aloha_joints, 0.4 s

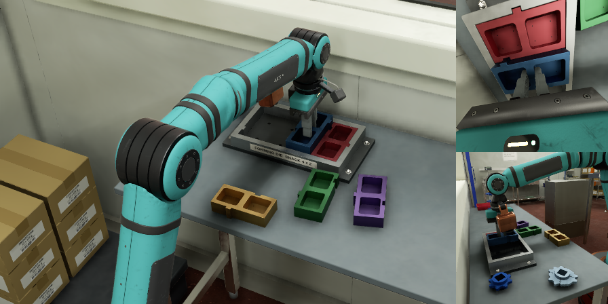R joints -9 20 85 -1 75 -92, 840 118 859, 0 -1 -100, -98 -19 0, 14. Camera -315 -725 1990, 55 54 -64, 64 -76 -8
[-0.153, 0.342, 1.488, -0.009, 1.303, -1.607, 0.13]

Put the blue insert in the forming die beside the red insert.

[-0.150, 0.346, 1.504, -0.009, 1.283, -1.609, 0.01]
